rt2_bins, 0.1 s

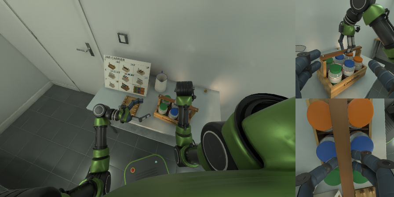R 421 -334 183, -2 1 -100, -73 68 2, 19, tips 0 -18 145, 12 18 147, -12 18 146. L 397 -87 270, 13 -99 -7, -99 -13 1, 86, tips 0 52 146, 12 -51 147, -12 -51 147. Base. Head -17 56. Camera 101 -21 822, 53 -16 -83, -29 -96 0

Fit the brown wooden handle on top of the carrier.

0 127 128 127 128 128 128 247 128 123 130 128 132 130 128 132 130 128 128 128 128 128 128 81 128 128 128 128 128 128 128 128 128 128 128 128 128 128
